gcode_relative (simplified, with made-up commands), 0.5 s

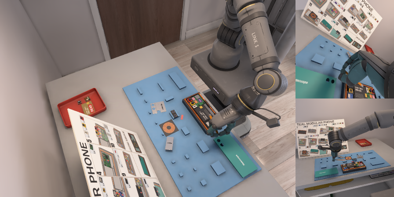R 386 339 890, 4 14 -99, 94 -33 0, 0, tips 15 31 90, 16 46 92, 6 38 52. Base. Camera 684 509 1490, -23 -54 -81, -89 45 -4

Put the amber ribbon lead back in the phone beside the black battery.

G91 G1 X-42.2 Y-49.6 Z-20.5 A0.5 B-0.2 C12.9 S0.0
